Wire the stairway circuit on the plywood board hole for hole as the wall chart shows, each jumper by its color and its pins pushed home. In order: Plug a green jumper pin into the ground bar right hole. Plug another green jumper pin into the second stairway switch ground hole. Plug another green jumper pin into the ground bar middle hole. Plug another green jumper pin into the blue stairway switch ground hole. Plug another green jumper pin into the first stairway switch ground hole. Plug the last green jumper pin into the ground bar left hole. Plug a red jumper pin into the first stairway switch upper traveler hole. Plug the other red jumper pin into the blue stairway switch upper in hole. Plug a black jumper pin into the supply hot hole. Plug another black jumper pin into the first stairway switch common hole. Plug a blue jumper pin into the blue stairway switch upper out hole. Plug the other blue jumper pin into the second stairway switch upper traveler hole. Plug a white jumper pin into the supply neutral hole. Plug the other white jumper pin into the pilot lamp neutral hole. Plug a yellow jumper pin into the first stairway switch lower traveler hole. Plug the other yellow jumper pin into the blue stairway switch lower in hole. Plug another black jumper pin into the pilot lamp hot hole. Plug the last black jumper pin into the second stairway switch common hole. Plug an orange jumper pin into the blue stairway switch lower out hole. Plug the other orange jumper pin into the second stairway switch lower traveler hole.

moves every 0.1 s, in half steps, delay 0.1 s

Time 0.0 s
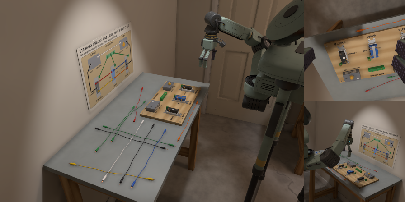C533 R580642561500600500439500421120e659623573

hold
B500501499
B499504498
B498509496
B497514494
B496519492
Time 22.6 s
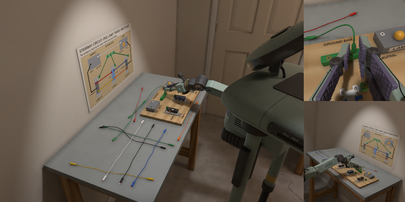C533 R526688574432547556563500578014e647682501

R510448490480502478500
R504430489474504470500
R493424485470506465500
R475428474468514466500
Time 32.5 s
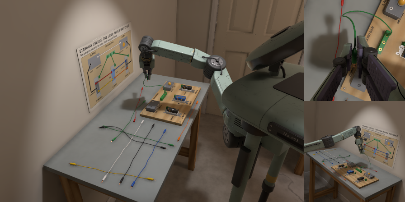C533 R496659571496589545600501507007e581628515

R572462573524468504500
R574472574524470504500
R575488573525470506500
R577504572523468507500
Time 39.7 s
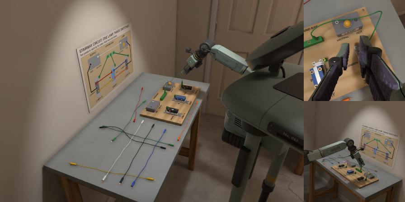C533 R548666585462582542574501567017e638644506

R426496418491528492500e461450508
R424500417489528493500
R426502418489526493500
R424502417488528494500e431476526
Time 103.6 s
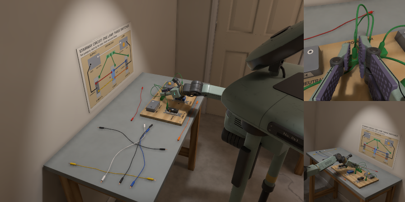C533 R518691564430544556563500578014e646678502

R522482483498500497500
R514480489495500494500
R511468494489500486500
R509454493483500478500
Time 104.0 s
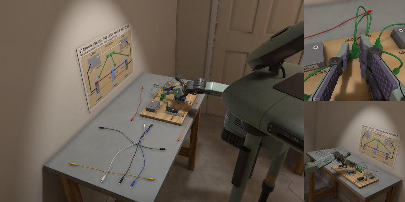C533 R522687561432550554563500578017e648669501

R508438491477502470500
R501430489473504465500
R484430480471510467500
R467438470472518471500
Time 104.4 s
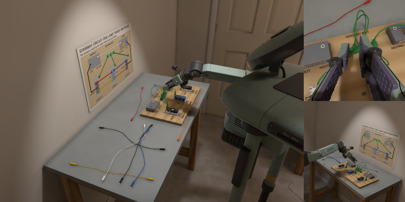C533 R522673559448572545566500575017e639644505

R449454458476530476500e395410529
R435468449478538479500e377450541
R421482442478542482500e360490552
R419496442478544485500e354500544
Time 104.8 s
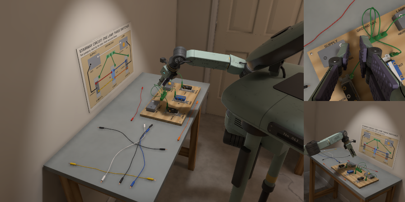C533 R509665548471586541582501557017e615633514

R417500440477546487500e359482522
R418502437479546489500e366470504
R418506437478546492500
R423516441477544493500
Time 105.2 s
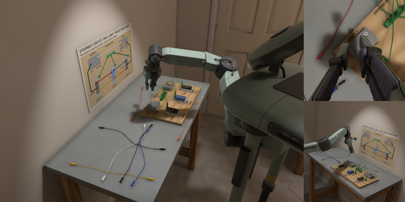C533 R492666536490594532596501527017e586628516

R427530446476544496500
R435544452476544499500
R443564456476544501500
R448576460474544503500
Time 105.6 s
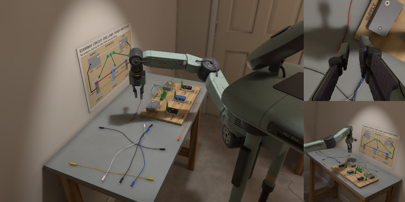C533 R478675525500599516600500495017e566632514

R454576465477540503500e457538501
R462564471482534504500
R474544480488524504500
R484528487491514505500
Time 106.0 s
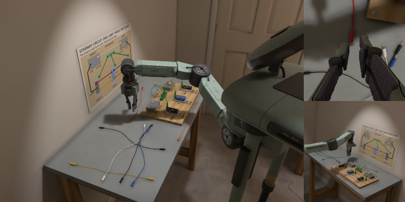C533 R469688519501600502595500470017e559639514

R492514493494506502500
R498506497498502501500
hold
hold
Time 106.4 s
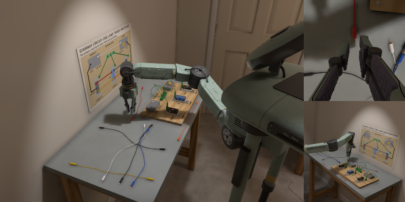C533 R469690518500600500594500467017e558640515

hold
hold
R501508504
R503518510
R506534518
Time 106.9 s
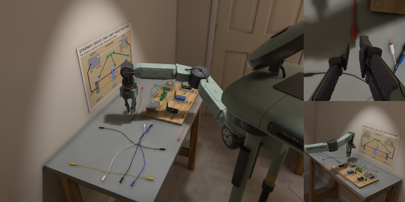C533 R469692519500600500594500467017e559641515

R507546522
R506550521
R505546516
R502534509
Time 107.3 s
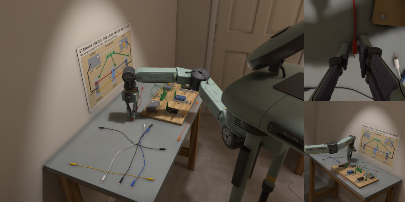C533 R470701523500600500594500467017e560646517

R501526504
R501518502
R501510502
hold
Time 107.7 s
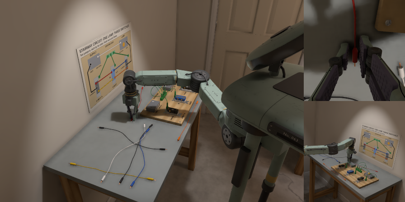C533 R470705523500600500594500467016e561647518

hold
R500504500500500500483
hold
hold
hold
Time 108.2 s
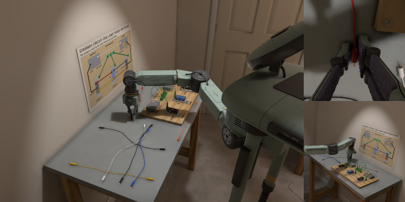C533 R470705523500600500594500467008e561647518

hold
hold
hold
R498492501
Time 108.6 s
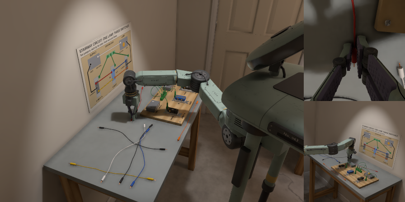C533 R470705523500600500594500467007e561647518

R500480500
R500464500
R500456500
R500460500
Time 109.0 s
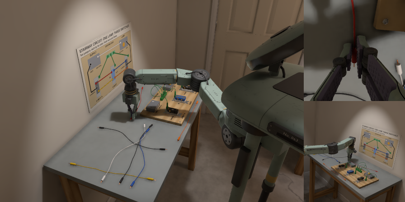C533 R470700523500600500594500467007e560644517

R500472500
R500484500
hold
hold
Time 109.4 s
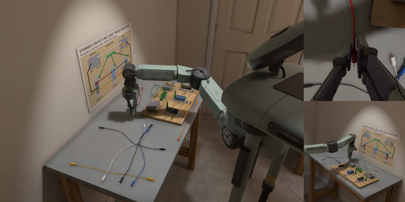C533 R470695523500600500594500467007e560642516

R498490494502498499500
R497476487504492499500
R497454474509486498500
R494436464512480496500
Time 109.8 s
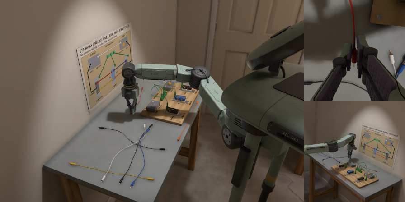C533 R470692522500600502596501471007e560639515

R493418452516474495500
R491410443518470496500
R491412436519470498500
R488416430519470498500
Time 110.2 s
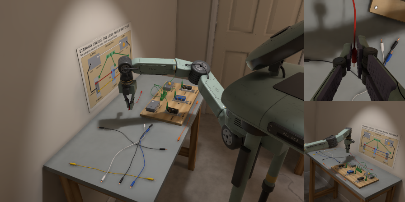C533 R468674511501599514599501490007e556627509

R488424423520470500500
R486428414520468500500e477460465
R486434414518470501500e471482472
R485434413518470504500e469484471
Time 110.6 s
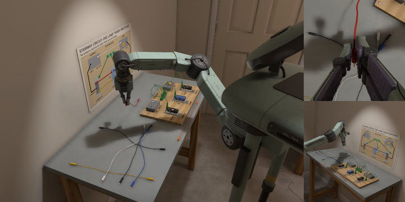C533 R466658494496596529599500512007e551619502

R484434411519470505500
R486434411519468505500
R494448431518468506500e490474475
R508464455518470506500e506490498
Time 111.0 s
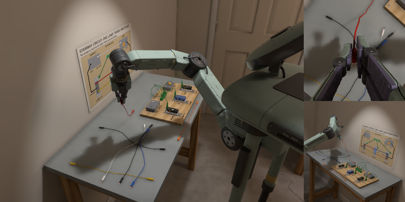C533 R463644476485591540594500534007e547613495

R525488490516470508500e534504524
R542510521517468509500e555528554
R555530551516470510500e573558577
R566540571514470512500e597568584
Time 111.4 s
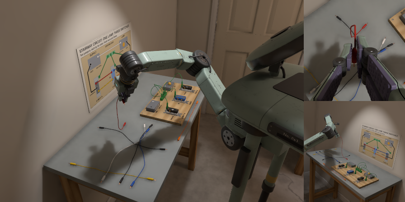C533 R469643475469583546584500555007e558619504

R569546578513470510500e617572578
R571546577514468512500e638564562
R568546574514470512500e644572547
R569546575513470513500e651592537
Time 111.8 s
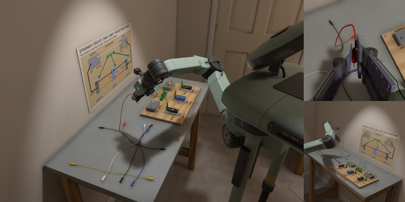C533 R483653491452575546569500572007e586633518

R568546574510470513500
R568546574510470515500
R571544574510470515500
R571540574508470517500
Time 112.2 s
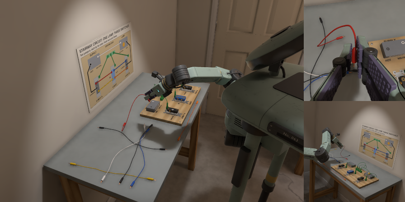C533 R498662507435565539551501586007e617660519

R574538574509468518500
R573534570508468519500
R567536562506470518500
R558544554505474516500
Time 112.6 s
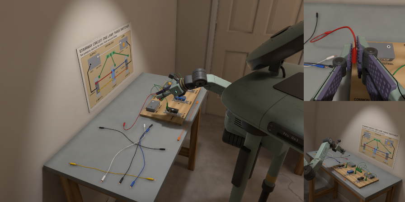C533 R513670522419553526531501595007e639690504

R541552539504478512500
R525554526503484508500
R513548513502490503500
R505538503501496502500
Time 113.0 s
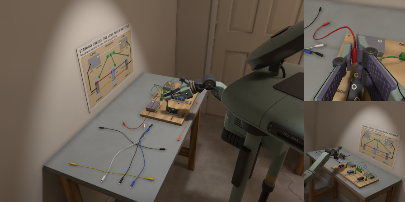C533 R521680529412546515517500599007e643707493

R501526502
R500516500
hold
hold
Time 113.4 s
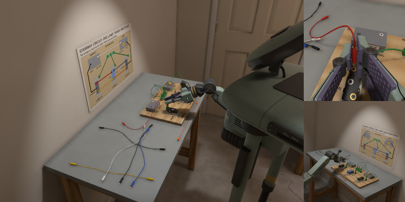C533 R521685529412545514516500599007e643710490

hold
hold
hold
hold
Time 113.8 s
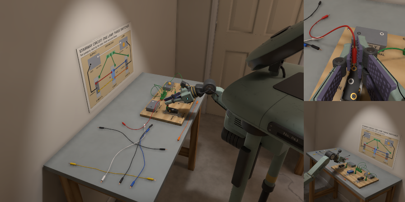C533 R521685529412545514516500599007e643710491

hold
hold
hold
hold
